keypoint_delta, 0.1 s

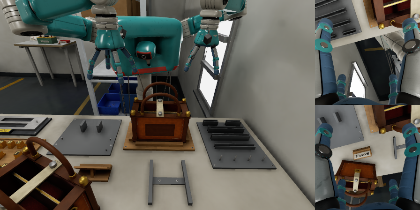R -137 165 459, 0 100 0, 50 0 -87, 126, tips 0 -73 123, 73 0 123, 0 73 123, -73 0 123. L 174 165 557, 0 100 1, -87 0 -49, 126, tips 0 73 123, 73 0 123, 0 -73 123, -73 0 123. Base. Camera 1306, 1 53 85, 100 -3 0

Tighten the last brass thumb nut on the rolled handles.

done
